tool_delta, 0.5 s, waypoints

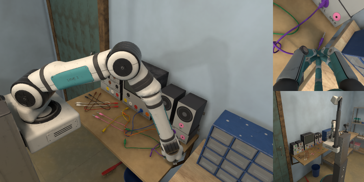R 253 794 608, 30 85 44, 65 16 -75, 10, tips 0 -14 144, 11 -3 143, 7 10 143, -7 10 143, -11 -3 143. Base. Camera 853, 4 55 83, 100 -7 0

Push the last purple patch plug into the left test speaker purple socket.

R496501502499499501499t500500501i501500502m500500502r500499501l499500502 B500500500
